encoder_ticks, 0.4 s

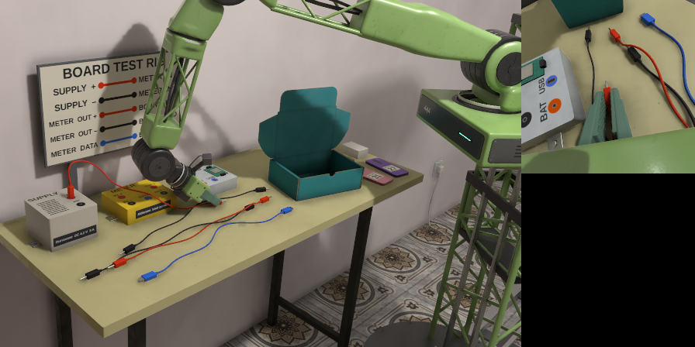R joints 2 73 94 -21 63 -6, 715 -98 807, -71 -30 -64, -39 92 0, 10. Torso joints 857. Base. Camera 878 1272 1502, -18 -90 -40, -98 16 8
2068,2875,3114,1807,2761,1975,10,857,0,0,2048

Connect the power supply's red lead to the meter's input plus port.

2067,2837,3130,1825,2738,1974,0,857,0,0,2048
